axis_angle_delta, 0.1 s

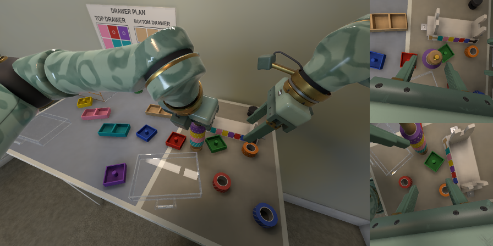R 511 -121 132, 10 38 -92, 96 -28 -1, 61. L 516 19 131, 46 -17 -87, -36 -93 0, 61. Base. Head 8 45. Camera 247 11 389, 70 10 -70, 14 -99 0

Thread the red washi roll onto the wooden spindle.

right position: 0.0 0.0 0.0
left position: -2.6 1.8 2.4; rotation: 0.12 0.03 -0.99 4.0
base: 0.0 0.0 0.0
